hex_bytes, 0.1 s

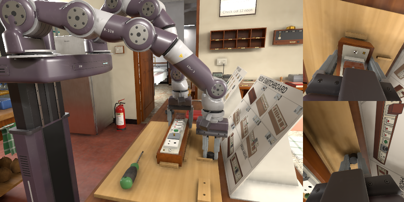R 187 334 585, -1 100 -1, 94 1 -34, 23. L 117 308 803, 1 100 4, 96 0 -27, 80. Base. Camera 363, -1 24 97, 100 3 0

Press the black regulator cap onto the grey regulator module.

8067FF7FF800800800FED7FC8048328017E8805435800800800
